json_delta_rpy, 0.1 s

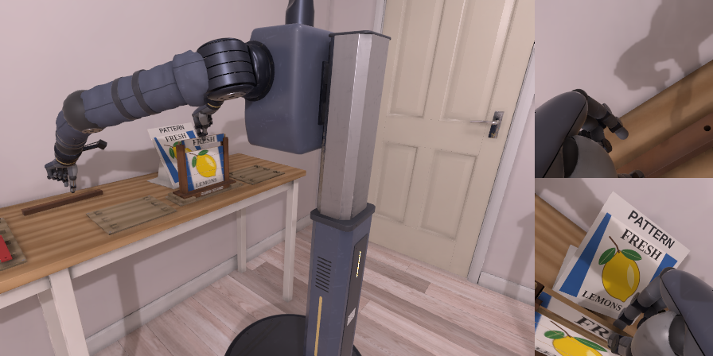R 481 -20 223, 7 -5 -100, 99 -9 7, 0, tips 16 36 124, 17 54 126, 6 44 70, -10 41 62, -22 40 56. L 754 362 60, 16 1 -99, -99 -5 -16, 23, tips 15 -21 125, 15 -73 126, 6 -44 75, -10 -41 66, -22 -39 60. Base. Camera -405 652 435, 61 -72 -33, -76 -65 2

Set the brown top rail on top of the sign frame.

{"right": {"position": {"x": 0.1, "y": -0.3, "z": -5.4}, "rotation": {"roll": 0.1, "pitch": -0.1, "yaw": 0.2}, "thumb": {"thumb_x": -0.9, "thumb_y": 1.0, "thumb_z": 0.0}, "middle": {"middle_x": 0.0, "middle_y": 0.0, "middle_z": -1.0}, "ring": {"ring_x": 0.8, "ring_y": 1.0, "ring_z": -1.2}, "little": {"little_x": -0.2, "little_y": 0.0, "little_z": -1.5}}, "left": {"position": {"x": -0.4, "y": 5.9, "z": -7.4}, "rotation": {"roll": -0.2, "pitch": 0.0, "yaw": -0.2}, "grip": 0.23}}
